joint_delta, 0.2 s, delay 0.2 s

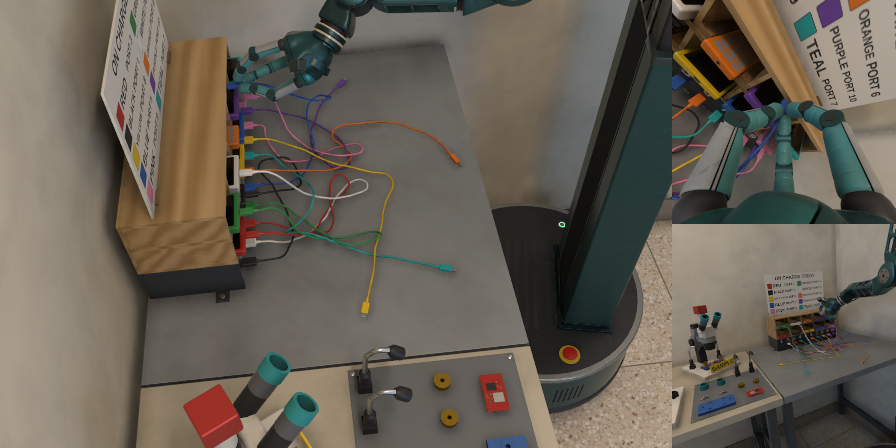R joints 0 6 80 52 -59 8, 598 109 201, 92 22 -34, 36 -80 47, 5, tips 0 -10 153, 11 6 153, -9 5 153. Torso joints 824. Base. Camera 245 1081 1058, 13 -61 -78, -99 -14 -6

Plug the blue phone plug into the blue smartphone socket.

R500500500500500500495t500509497i497497499m507496496 B500500500
